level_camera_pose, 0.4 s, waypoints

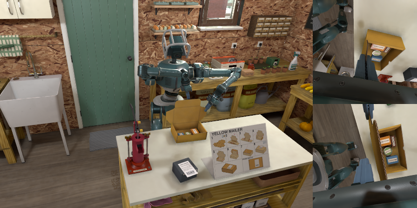R 276 805 1522, 25 97 6, 22 1 -98, 0. L 425 912 1514, -48 87 -10, 21 1 -98, 2. Base. Camera 1090, 2 50 87, 100 -3 0
R569701630525597506522501402000 L606728628452587490521501402002 B500500500

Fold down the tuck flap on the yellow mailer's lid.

R569702630526596506522500402000 L606728628452587490521501402000
